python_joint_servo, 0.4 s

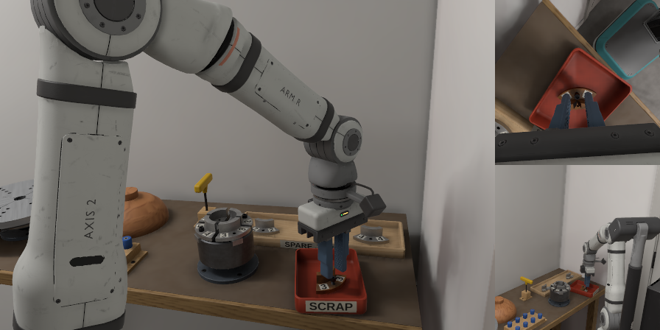R joints 35 8 120 0 53 94, 393 -237 47, -1 0 -100, -78 63 1, 21. Torso joints 396. Camera -198 -310 438, 89 32 -32, 31 -95 -8
arm.servo_j([0.616, 0.144, 2.088, -0.007, 0.917, 1.639])
arm.gripper.move(0.021)
torso.move(0.396)

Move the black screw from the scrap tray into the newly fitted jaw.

arm.servo_j([0.615, 0.166, 2.110, -0.007, 0.872, 1.629])
